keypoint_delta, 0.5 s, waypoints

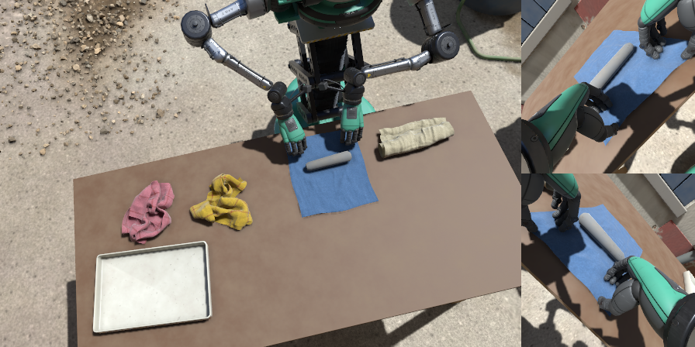R 35 1339 732, 0 100 -1, 45 -1 -89, 35, tips 15 22 124, 21 71 125, 4 72 125, -12 72 121, -28 75 109. L 205 1339 764, -1 100 0, 7 0 100, 35, tips 15 -22 124, 21 -71 125, 4 -72 125, -13 -72 122, -28 -74 109. Base. Camera 2154, -6 91 42, 100 7 0

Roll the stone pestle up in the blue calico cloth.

R503502495505500488493501511t501505500i500493500m500492500r500492500l500489500 L499502494499500487501501516t500494500i500507500m500509500r500510500l500510500 B500500500
